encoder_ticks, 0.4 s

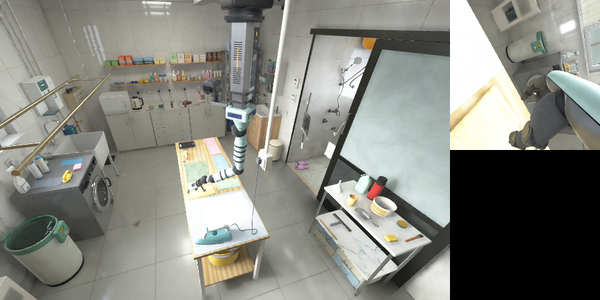R joints -30 -7 79 11 -26 -39, 401 158 859, 38 -32 -87, 65 76 0, 38, tips 15 10 125, 24 82 125, 5 44 75, -11 40 66, -27 38 60. Torso joints 512. Base. Camera -545 1173 2216, 41 -73 -55, -87 -50 0
1710,1972,2946,2174,1749,1601,38,15,10,125,24,82,125,5,44,75,-11,40,66,-27,38,60,512,0,0,2048

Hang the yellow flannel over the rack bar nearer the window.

1711,1993,2869,2168,1804,1612,38,15,10,125,24,82,125,5,44,75,-11,40,67,-27,38,60,512,0,0,2048
